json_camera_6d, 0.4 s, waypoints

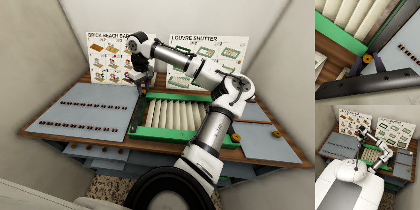R -73 -76 561, 0 70 72, -72 49 -48, 34. Base. Camera 1240, 0 -70 -72
{"arm": {"position": [-0.073, -0.076, 0.561], "rotation": [0.689, 0.520, -0.505, -0.725, 0.493, -0.481], "gripper": 0.034}, "base": [0.000, 0.000, 0.000]}

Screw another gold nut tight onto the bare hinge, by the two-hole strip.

{"arm": {"position": [-0.072, -0.076, 0.560], "rotation": [0.988, -0.114, 0.102, 0.153, 0.712, -0.686], "gripper": 0.034}, "base": [0.000, 0.000, 0.000]}
